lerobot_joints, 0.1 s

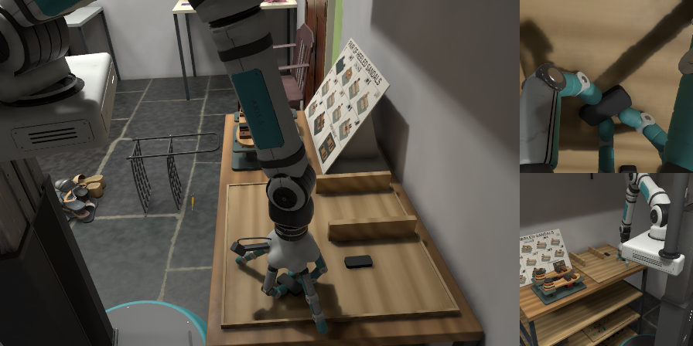R joints 33 58 105 1 17 -63, 457 -260 809, 0 0 -100, 87 48 0, 27, tips 0 -22 133, 113 -36 129, 13 17 133, -13 18 133, -112 -36 130. Torso joints 815. Base. Camera 297 -762 1442, 17 81 -56, 97 -24 -4
{"j1.pos": 33.4, "j2.pos": 58.0, "j3.pos": 105.1, "j4.pos": 0.5, "j5.pos": 17.0, "j6.pos": -62.9, "grip.pos": 17, "thumb_x.pos": 0.0, "thumb_y.pos": -21.9, "thumb_z.pos": 132.8, "index_x.pos": 113.2, "index_y.pos": -36.2, "index_z.pos": 129.0, "middle_x.pos": 12.7, "middle_y.pos": 17.2, "middle_z.pos": 132.9, "ring_x.pos": -12.8, "ring_y.pos": 17.6, "ring_z.pos": 132.7, "little_x.pos": -111.8, "little_y.pos": -36.4, "little_z.pos": 130.2, "t1.pos": 815.2, "forward.pos": 0.0, "left.pos": 0.0, "turn_left.pos": 0.0}

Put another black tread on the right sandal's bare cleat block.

{"j1.pos": 33.5, "j2.pos": 58.1, "j3.pos": 105.0, "j4.pos": 0.5, "j5.pos": 17.0, "j6.pos": -62.9, "grip.pos": 15, "thumb_x.pos": 0.0, "thumb_y.pos": -19.5, "thumb_z.pos": 131.0, "index_x.pos": 107.2, "index_y.pos": -35.2, "index_z.pos": 133.9, "middle_x.pos": 11.9, "middle_y.pos": 16.5, "middle_z.pos": 131.0, "ring_x.pos": -11.7, "ring_y.pos": 16.9, "ring_z.pos": 130.9, "little_x.pos": -107.8, "little_y.pos": -35.4, "little_z.pos": 134.2, "t1.pos": 815.0, "forward.pos": 0.1, "left.pos": 0.0, "turn_left.pos": 0.0}
